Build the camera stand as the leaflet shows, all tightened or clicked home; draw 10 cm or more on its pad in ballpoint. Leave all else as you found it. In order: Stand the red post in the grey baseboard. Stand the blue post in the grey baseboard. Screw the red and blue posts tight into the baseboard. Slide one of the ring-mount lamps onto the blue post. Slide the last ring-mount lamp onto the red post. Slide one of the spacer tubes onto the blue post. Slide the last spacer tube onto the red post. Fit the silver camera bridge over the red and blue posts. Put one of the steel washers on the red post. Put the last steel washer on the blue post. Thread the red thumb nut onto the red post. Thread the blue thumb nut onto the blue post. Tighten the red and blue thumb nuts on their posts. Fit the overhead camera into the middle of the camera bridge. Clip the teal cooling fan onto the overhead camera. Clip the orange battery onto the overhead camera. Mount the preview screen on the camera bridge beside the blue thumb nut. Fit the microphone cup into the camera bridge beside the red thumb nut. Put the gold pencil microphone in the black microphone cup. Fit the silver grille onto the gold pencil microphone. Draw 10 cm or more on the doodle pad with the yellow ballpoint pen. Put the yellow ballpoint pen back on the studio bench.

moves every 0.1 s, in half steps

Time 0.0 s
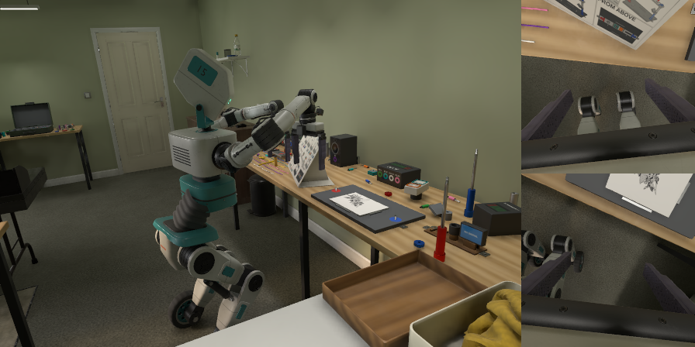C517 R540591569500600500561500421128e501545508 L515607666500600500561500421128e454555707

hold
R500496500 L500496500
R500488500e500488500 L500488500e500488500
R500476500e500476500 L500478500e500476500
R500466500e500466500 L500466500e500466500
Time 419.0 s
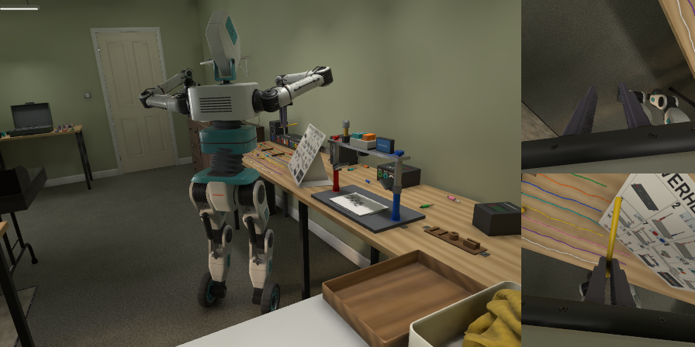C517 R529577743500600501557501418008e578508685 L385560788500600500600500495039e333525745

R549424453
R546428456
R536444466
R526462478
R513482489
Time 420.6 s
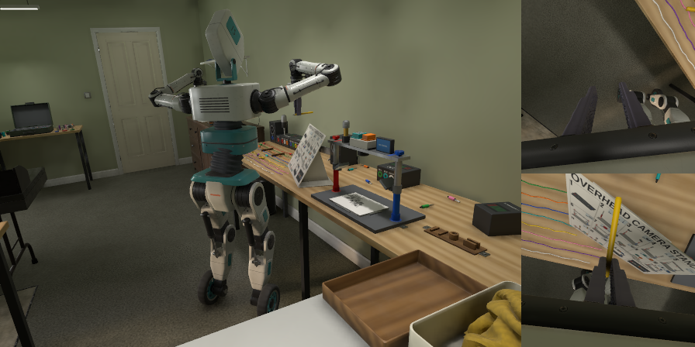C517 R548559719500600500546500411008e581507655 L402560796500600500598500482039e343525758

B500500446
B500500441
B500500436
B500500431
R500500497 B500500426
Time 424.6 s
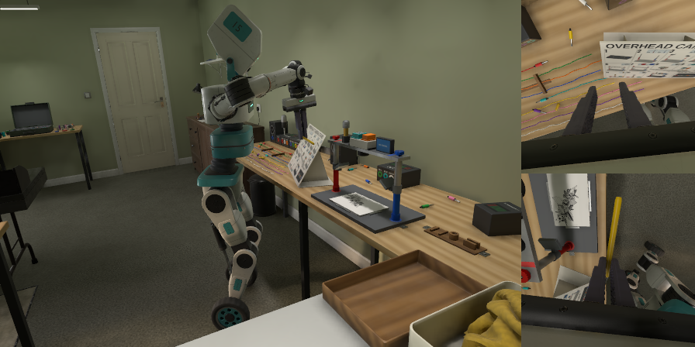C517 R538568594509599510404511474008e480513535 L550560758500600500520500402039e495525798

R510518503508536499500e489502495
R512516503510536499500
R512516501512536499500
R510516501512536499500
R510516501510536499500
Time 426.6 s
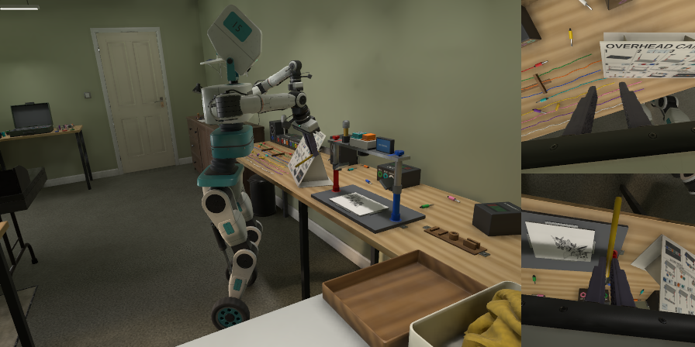C517 R551587595530590531458483589008e470523531 L550560758500600500520500402039e495525798

R510516501517532506500
R510516501517532506500
R512516501517532506500
R510516501519532506500
R510516501519532506500
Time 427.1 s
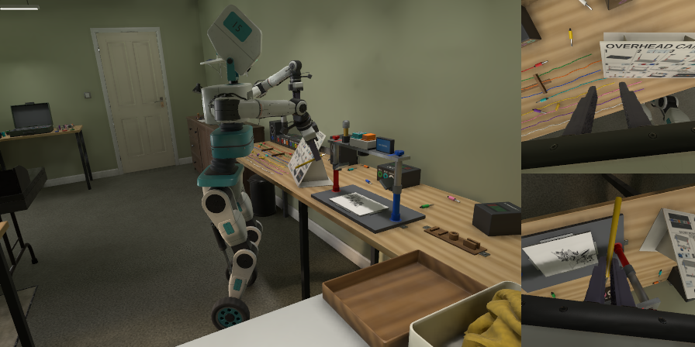C517 R554591596535587536488466593008e468526530 L550560758500600500520500402039e495525798

R510516501519532508500
R512516501519530508500
R512516501519530508500e498498500
R510516501519530508500
R510514501519530508500
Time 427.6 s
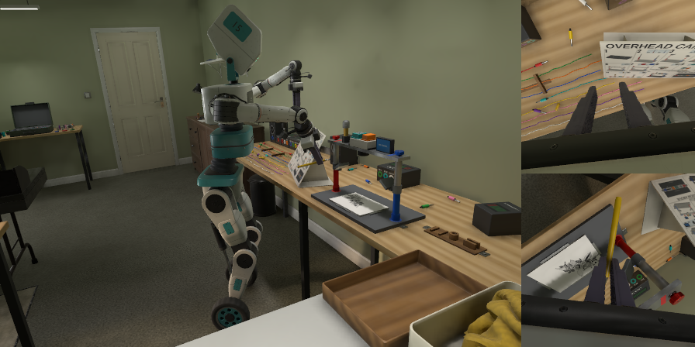C517 R557596596539583541518450585008e468527530 L550560758500600500520500402039e495525798

R510516501519530510500
R510516501519530510500
R510516501521528510500
R512516501521528510500
R512516501521528510500
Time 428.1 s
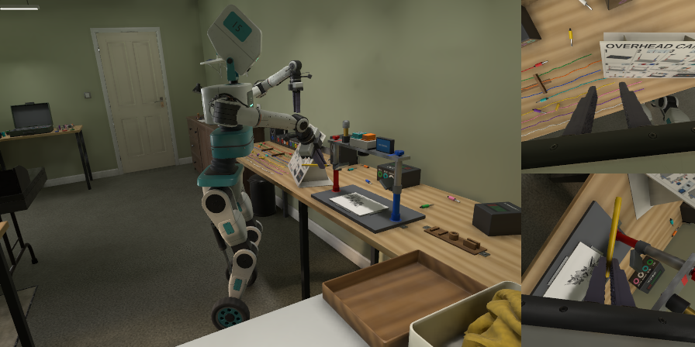C517 R560600596543578545545438565008e468529530 L550560758500600500520500402039e495525798

R510516501521528510500
R510516501521528510500
R510516501521528512500
R510516501523526512500
R510516501523526512500
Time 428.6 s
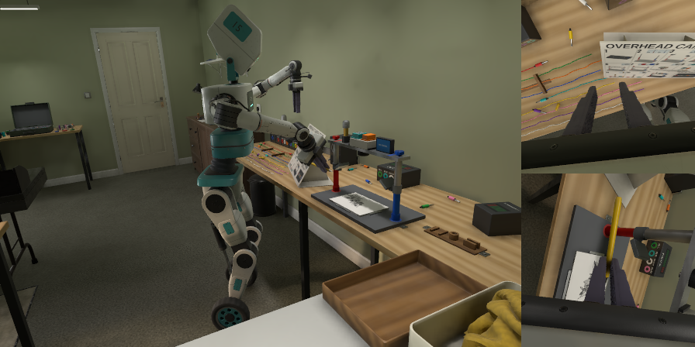C517 R563605597547573550565433536008e468530530 L550560758500600500520500402039e495525798

R510514499523526512500
R510516501523526514500
R510516501523526514500
R510516501521524514500
R510514501523524514500
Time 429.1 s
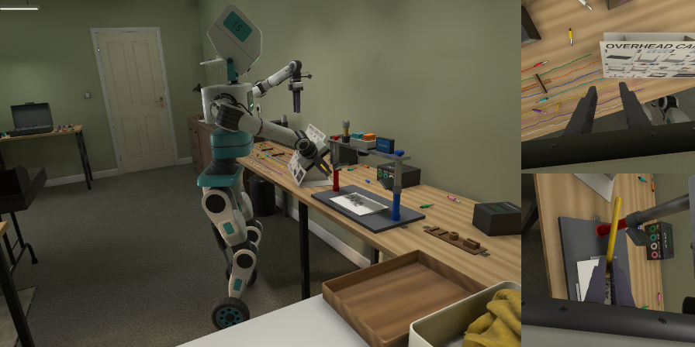C517 R566609597551568553579438504008e470532530 L550560758500600500520500402039e495525798

R512514501523524514500
R512516499523524514500
R510516501525524514500
R510514501525524514500
R510516499525522514500
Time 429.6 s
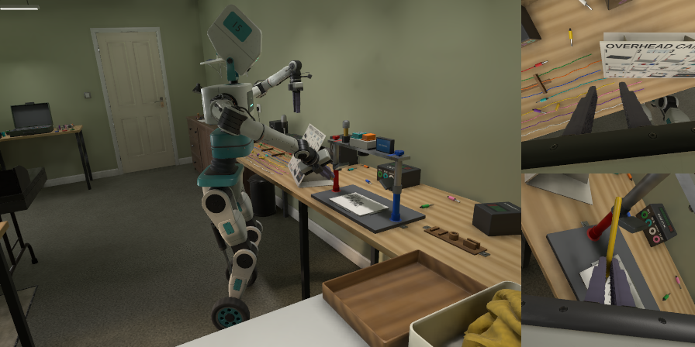C517 R569613597555562557583452472008e472535531 L550560758500600500520500402039e495525798

R512514499526522516500
R510516501526520516500
R510514501526520516500
R510516501526522516500
R510516501526520516500
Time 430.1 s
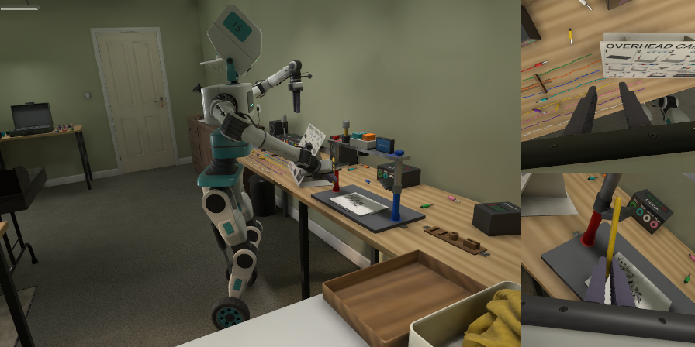C517 R572617597557556560580475446008e473541531 L550560758500600500520500402039e495525798

R510514499526520516500
R510516501526520516500
R514522501523516514500
R518530500519512512500
R518534500513508507500
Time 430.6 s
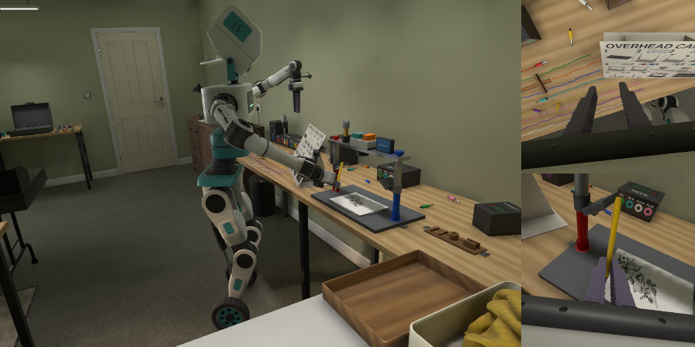C517 R576624597560550563573499432008e476548533 L550560758500600500520500402039e495525798

R516532500
R508520499500502500500
hold
hold
R500500500
hold
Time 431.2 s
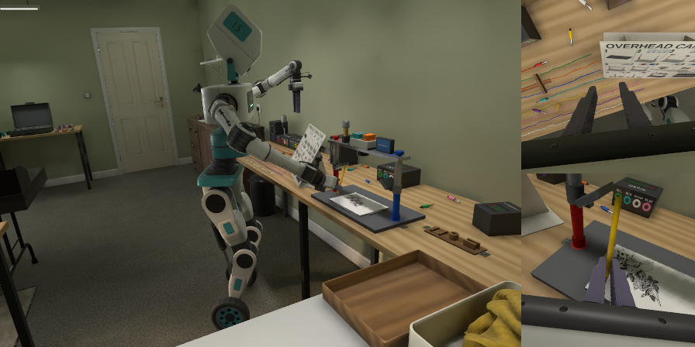C517 R577627597560550562572500431008e478552535 L550560758500600500520500402039e495525798

R500504502
R500508502
R500510502
R500510500
R500510500
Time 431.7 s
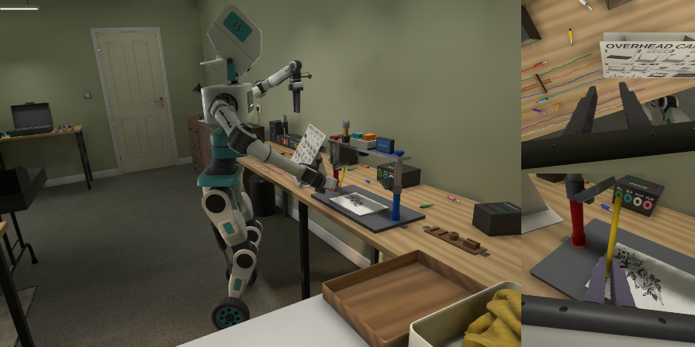C517 R577629597560550562572500431008e478553535 L550560758500600500520500402039e495525798

R500510500
R500510502
R500512502
R500512500
R500500500
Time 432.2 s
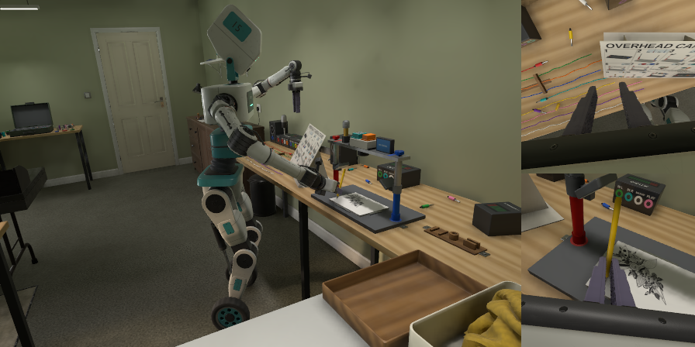C517 R577631598560549563572500431008e478555536 L550560758500600500520500402039e495525798

hold
hold
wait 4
R500502498
R500504498
R501506494
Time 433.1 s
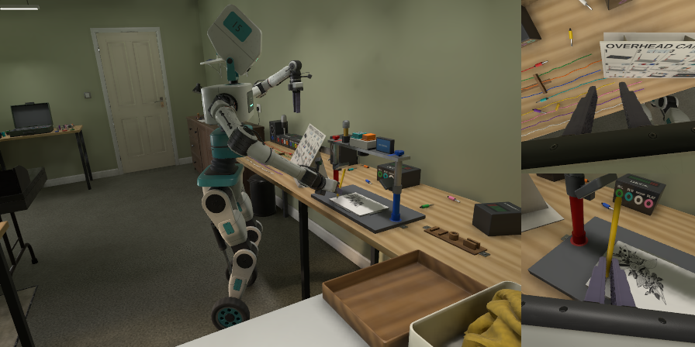C517 R577631598560549563572500431008e478555536 L550560758500600500520500402039e495525798

R505506489
R506508483
R506506481
R508506479498500500500
R508508481
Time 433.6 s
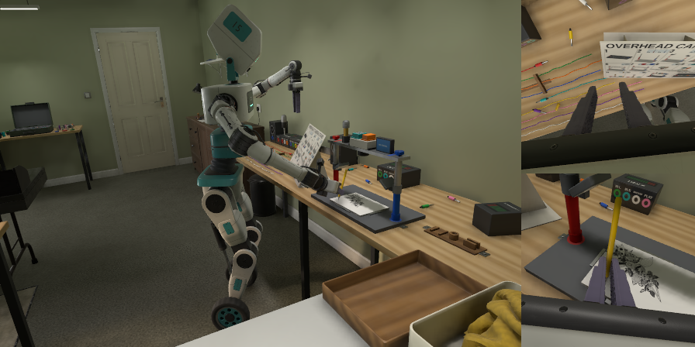C517 R579631595560549563573500431008e479555536 L550560758500600500520500402039e495525798

R508508481
R506506479
R506508479
R506508481
R508508481
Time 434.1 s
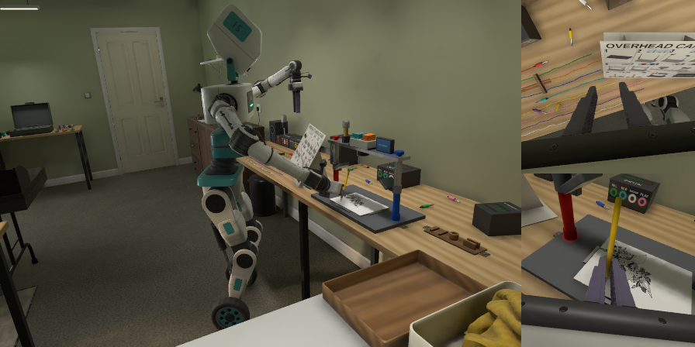C517 R580631591560549564573500431008e480555537 L550560758500600500520500402039e495525798

R508508481
R506508481
R506508481
R506506479
R508508479
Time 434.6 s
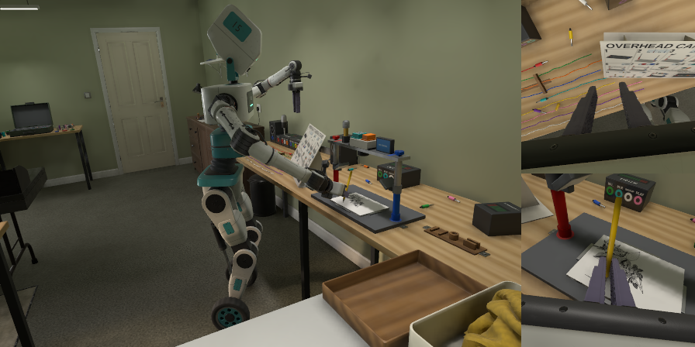C517 R582631588560549563573500431008e481555537 L550560758500600500520500402039e495525798

R506508481
R506508481
R506506481
R508506479
R508506481
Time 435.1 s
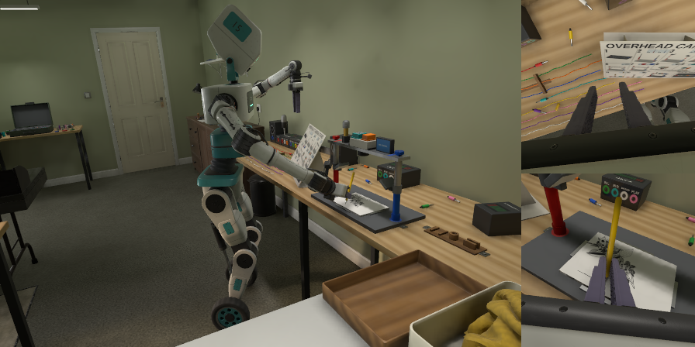C517 R584631584560549564573500431008e482555538 L550560758500600500520500402039e495525798

R506508481
R506506481
R508508481
R508506481
R508506481
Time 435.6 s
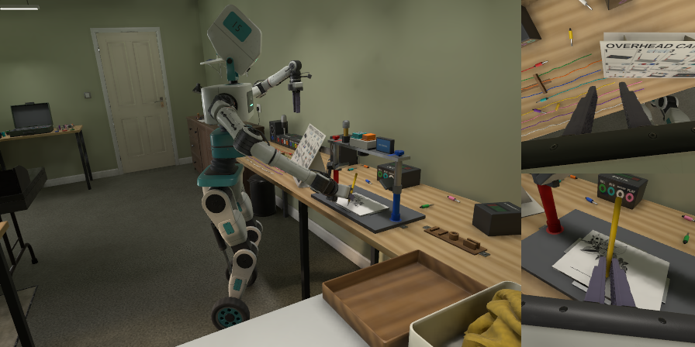C517 R586631579560549563573500431008e483556538 L550560758500600500520500402039e495525798

R506506481
R506508483
R506508483
R506508481
R508508479
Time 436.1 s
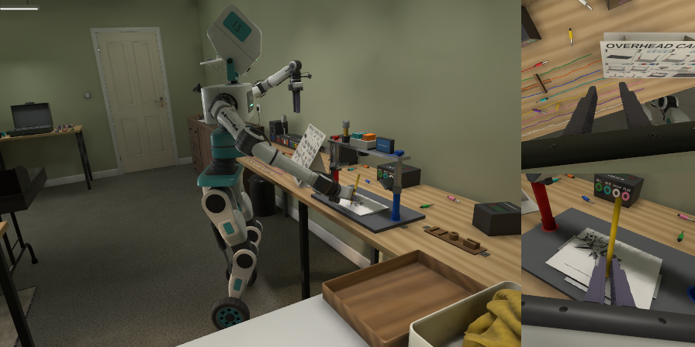C517 R587631576560549563573500431008e485557539 L550560758500600500520500402039e495525798

R506508481
R506508481
R506506481
R506506481
R508506481
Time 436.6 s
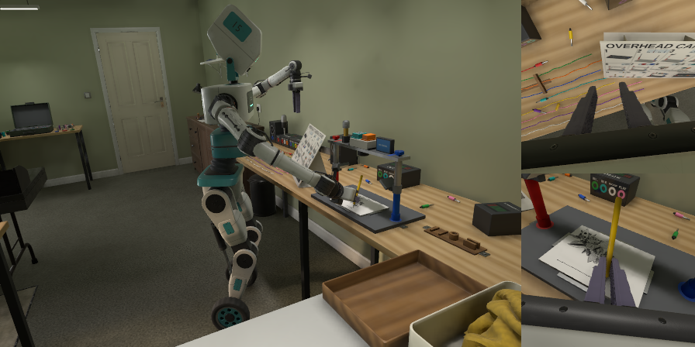C517 R589631571560549563573500431008e487557540 L550560758500600500520500402039e495525798

R508506483
R508506483
R506506483
R506506481
R506506481
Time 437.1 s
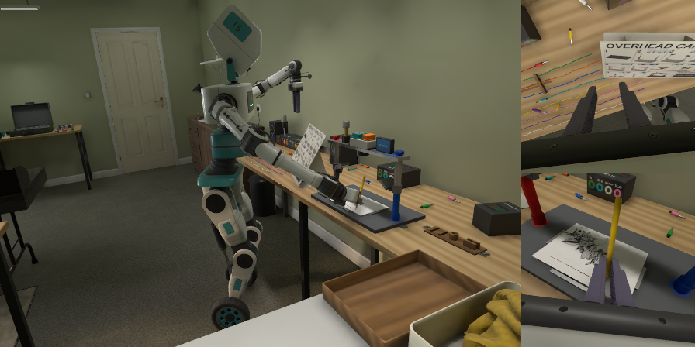C517 R590631568560549563573500431008e489558542 L550560758500600500520500402039e495525798

R508506481
R508506483
R506506483
R505506487
R503506492
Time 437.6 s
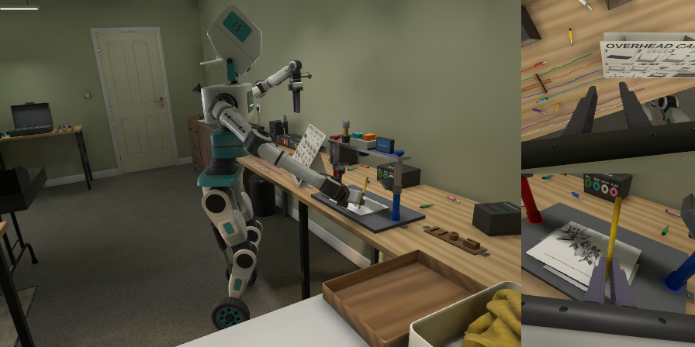C517 R592631564560549563573500431008e491559544 L550560758500600500520500402039e495525798

hold
hold
R500498500500500500500
R500484498498500500500
R498466500
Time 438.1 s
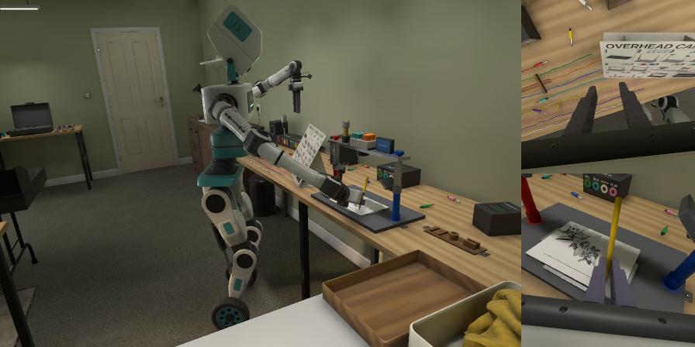C517 R592630564560550563572500431008e491558543 L550560758500600500520500402039e495525798

R488458503492496499500
R477460510484490498500
R463466516476486496500
R456470521471484495500
R452472521471482493500
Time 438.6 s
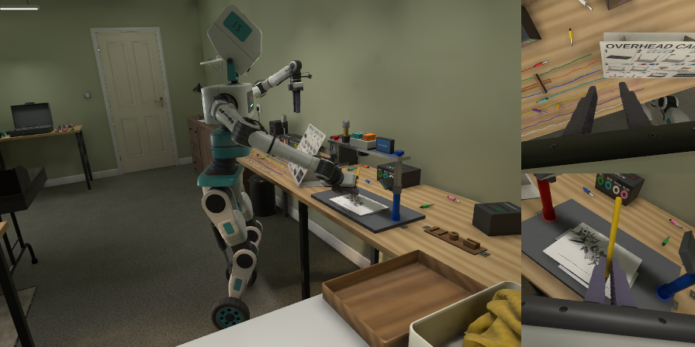C517 R585620567556559558578486439008e480546534 L550560758500600500520500402039e495525798

R452472521471480495500
R452474521472478497500
R452472521472478497500
R452472521472478497500
R454472521472478497500
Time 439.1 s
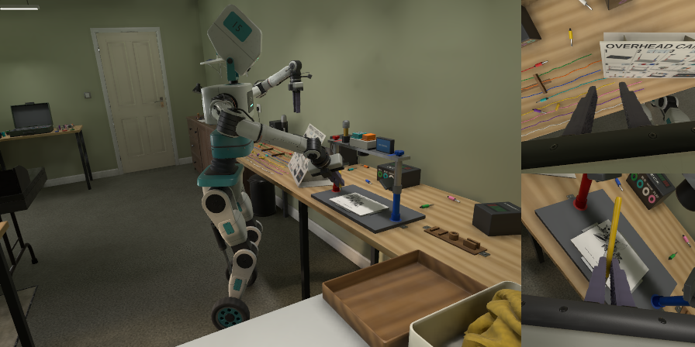C517 R572612572549571550586468461008e469536530 L550560758500600500520500402039e495525798

R454474521472476499500
R452474519474474499500
R452472519474474501500
R454470519474476501500
R454470519474474501500
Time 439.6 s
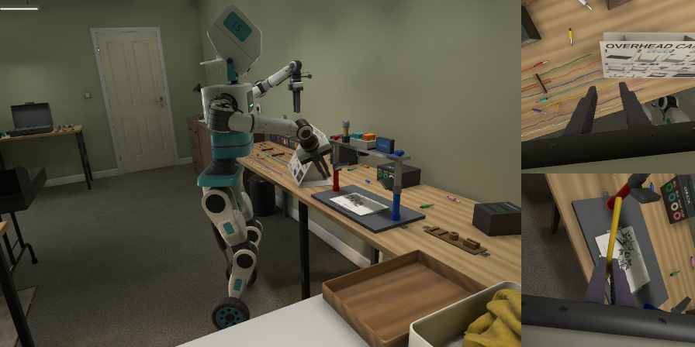C517 R559604578539583540591460492008e462533529 L550560758500600500520500402039e495525798

R452472519476472500500
R452472521478472502500
R452472521478472504500
R454470519478472504500
R452472519478472504500
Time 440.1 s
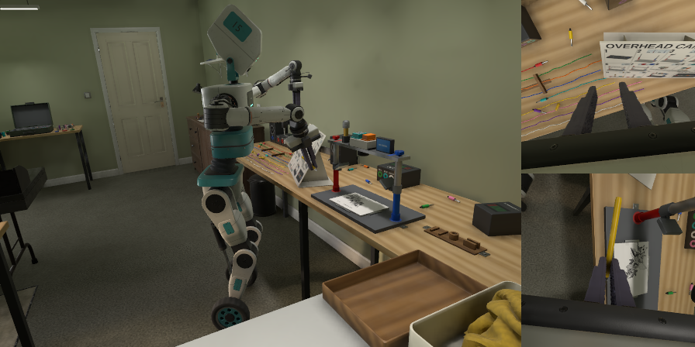C517 R545596583529591529590464524008e459531529 L550560758500600500520500402039e495525798

R452470521478472504500
R452470521479470506500
R454470519481470508500
R454470519483470508500
R452470519483470508500
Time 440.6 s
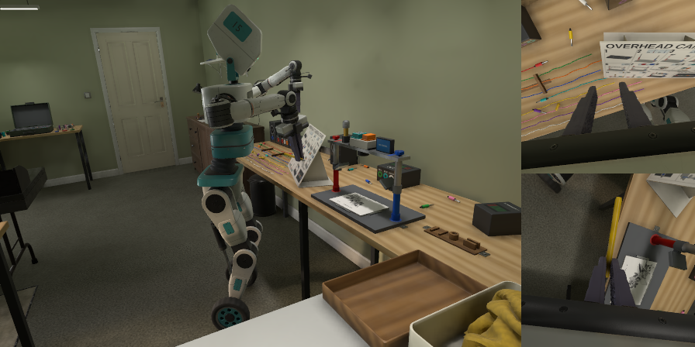C517 R532588588518597517580476554008e462529529 L550560758500600500520500402039e495525798

R452470519483470508500e525478506
R452470521483470510500
R452470519483470512500
R454470519485470512500
R458472518489472511500
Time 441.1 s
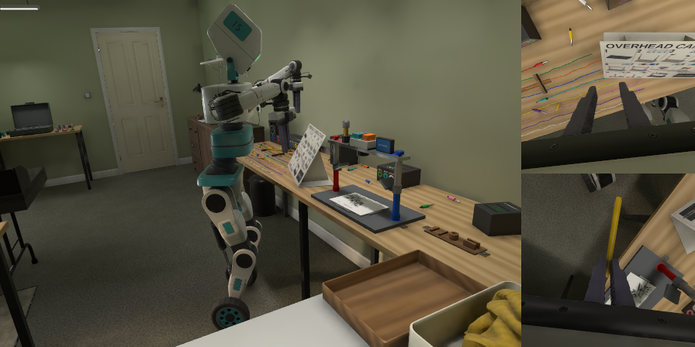C517 R519579593506600505562492578008e470523531 L550560758500600500520500402039e495525798

R465478514491478509500
R477486508493486507500
R488494503496494504500
R496498500500498502500
hold
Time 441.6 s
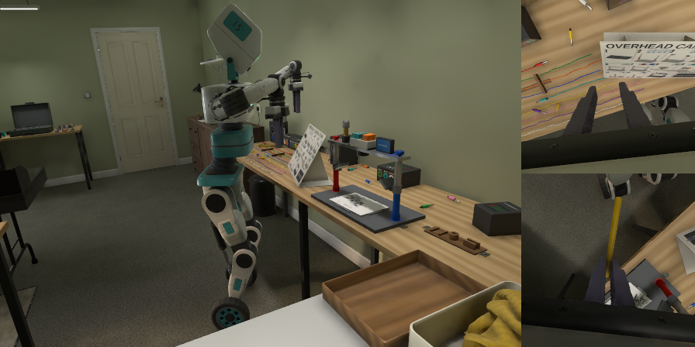C517 R513576595501600500553500585008e475521532 L550560758500600500520500402039e495525798

R502500500
hold
B500500504
B500500511
B500500519
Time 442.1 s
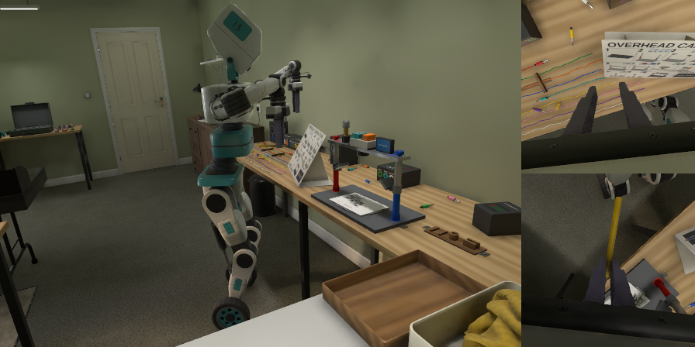C517 R515576596501600500551499586008e477521532 L548560759500600500521500402039e493525799

B500500527
L498500502 B500500535
B500500542
R500500502 B500500549
B500500555
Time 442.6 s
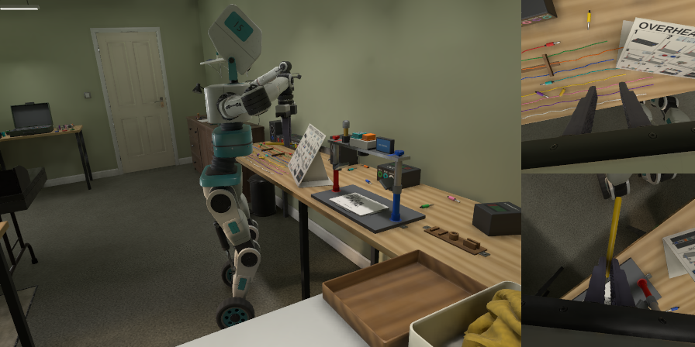C517 R524576607501600500539500592008e496521538 L534560773500600500535500406039e474525804

B500500561
B500500566
B500500570
B500500574
L498500501 B500500577
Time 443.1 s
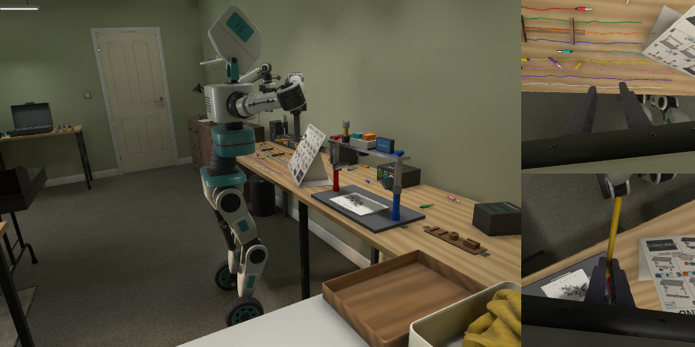C517 R536576626501600500517500599008e527521554 L508560790500600500555500417039e438525806

B500500579
B500500581
R502500501 B500500582
B500500582
B500500581
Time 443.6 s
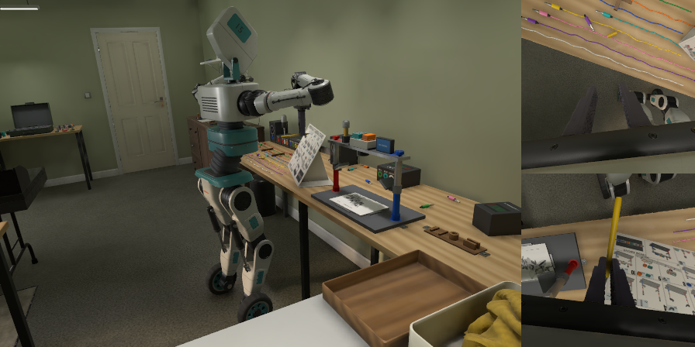C517 R545576658501600500483500599008e558521584 L463560803500600500580500440039e396525796

B500500579
B500500577
B500500574
B500500570
B500500565
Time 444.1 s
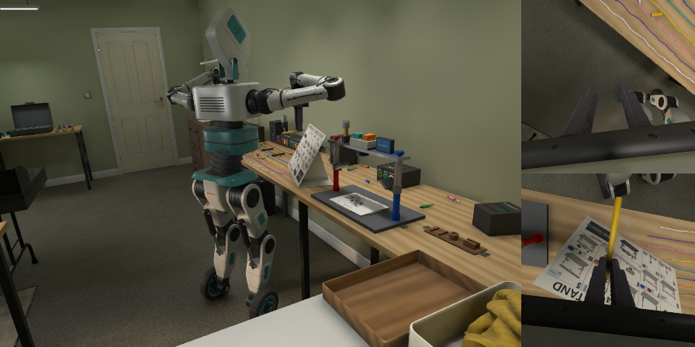C517 R544576686500600500455500589008e577521620 L424560802501600500594499465039e361525776

R499500498 B500500560
L503500501 B500500554
B500500548
B500500542
B500500535
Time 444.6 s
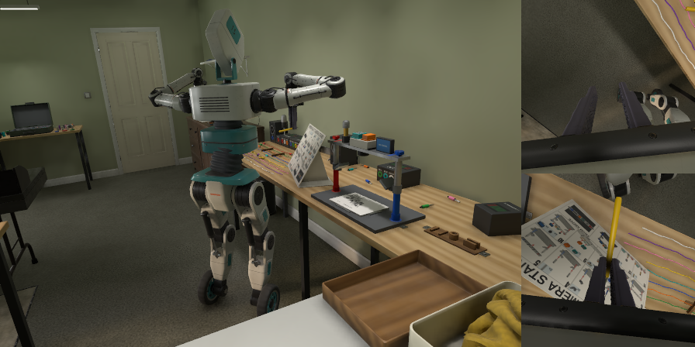C517 R538576705500600501438500579008e584521646 L398560794500600500599500485039e341525756

B500500527
R502500499 B500500519
L502500499 B500500511
L503500501
hold
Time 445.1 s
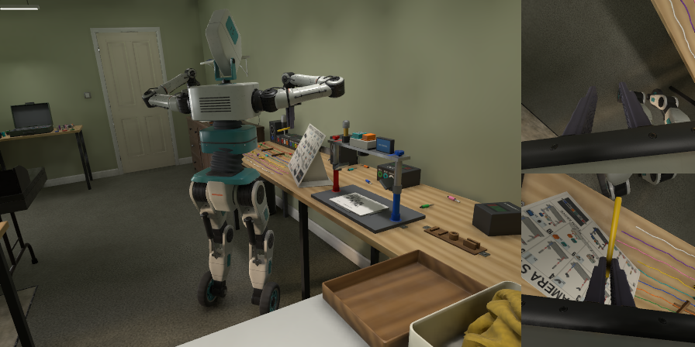C517 R536576710500600501433500575008e585521655 L390560791500600500600500491039e336525750

hold
hold
R496504506500492500500
R492512512500484500500
R487518521500476500500
